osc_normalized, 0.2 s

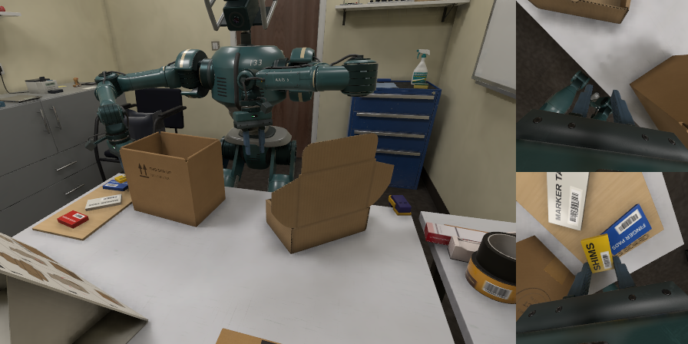R 379 -320 64, -7 4 -100, -43 -90 -1, 39. L 308 105 158, 13 8 -99, 55 -84 0, 34. Base. Camera 1103 340 478, -87 -25 -43, -26 96 -2

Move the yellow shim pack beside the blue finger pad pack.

[0.026, -0.116, 0.016, -0.004, 0.001, -0.213, 0.35, 0.000, 0.000, 0.000, 0.000, 0.000, 0.000, 0.37, 0.000, 0.000, 0.000]
